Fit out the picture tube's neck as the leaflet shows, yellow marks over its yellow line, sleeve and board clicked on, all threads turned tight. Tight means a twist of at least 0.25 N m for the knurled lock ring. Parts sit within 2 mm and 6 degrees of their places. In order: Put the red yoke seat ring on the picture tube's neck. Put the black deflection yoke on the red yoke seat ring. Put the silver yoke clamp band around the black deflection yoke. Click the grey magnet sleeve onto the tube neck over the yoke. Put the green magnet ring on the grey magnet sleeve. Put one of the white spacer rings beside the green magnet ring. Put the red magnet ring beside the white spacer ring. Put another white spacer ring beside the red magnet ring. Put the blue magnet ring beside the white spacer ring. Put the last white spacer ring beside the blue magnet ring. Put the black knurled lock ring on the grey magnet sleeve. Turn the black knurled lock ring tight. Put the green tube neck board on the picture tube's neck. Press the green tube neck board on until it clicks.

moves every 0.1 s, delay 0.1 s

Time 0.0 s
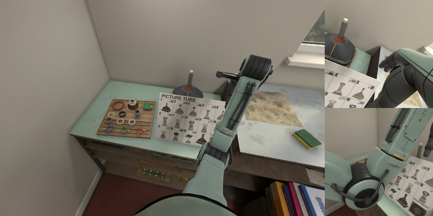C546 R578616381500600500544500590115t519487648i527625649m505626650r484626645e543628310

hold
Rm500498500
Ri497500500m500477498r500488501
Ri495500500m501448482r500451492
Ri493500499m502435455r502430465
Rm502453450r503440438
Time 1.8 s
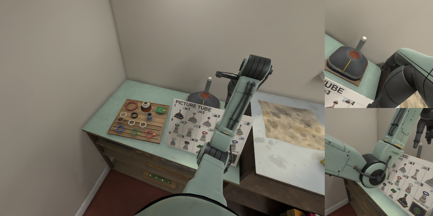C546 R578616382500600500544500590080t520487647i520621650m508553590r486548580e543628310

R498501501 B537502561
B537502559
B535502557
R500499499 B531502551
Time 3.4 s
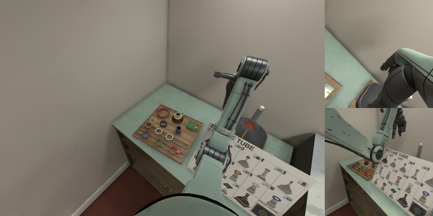C546 R574619384498600501548500588079t520488648i520621650m508553589r486548580e540631310

R466528521503510505500t500502501i500502500m500500501r501500500
R463531523504511506500m500500502r500500501
R463531523504511506500r500500502
R463531522504512505500
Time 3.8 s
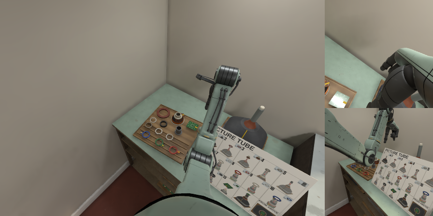C546 R559632394490599507561501579078t520490648i520622649m508553590r487548579e528638308

R462531522505512505500
R461531523506511505500
R462531523506511505500
R462531522506512505500
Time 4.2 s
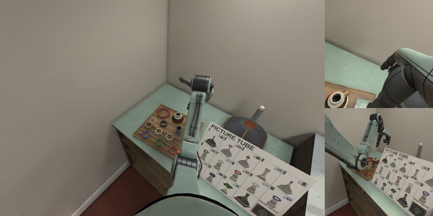C546 R542645404484597517574500567078t520490648i520622649m508553590r487548579e516643305

R462532522506512504500
R462531522506511504500
R461531522506511504500
R462531522506512503500
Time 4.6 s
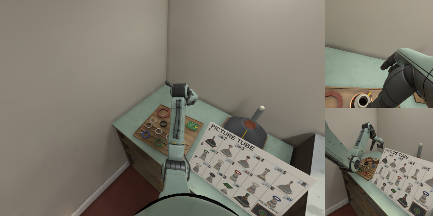C546 R525659415482594528585501553078t520490648i520622649m508553590r487548579e506646303

R462532522507512503500
R461531522507511503500
R461531522507511503500
R462530522507511503500
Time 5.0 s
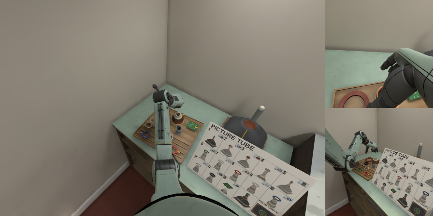C546 R508673425484590540593500537078t520490648i520622649m508553590r487548579e497645305

R465528521507511502500
R475524515505508501500
R486519508503504501500
R495511503
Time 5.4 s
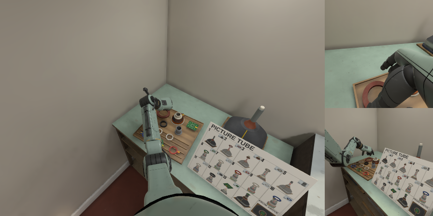C546 R497684432487587548597500526078t520490648i520622649m508553590r487548579e490641308

hold
hold
hold
hold
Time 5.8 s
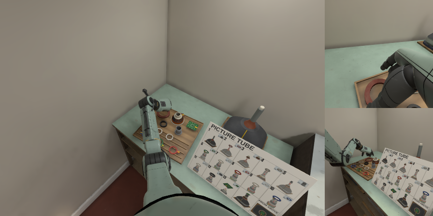C546 R497685432487587548597500526078t520490648i520622649m508553590r487548579e490641309

hold
R501499501
hold
hold
hold
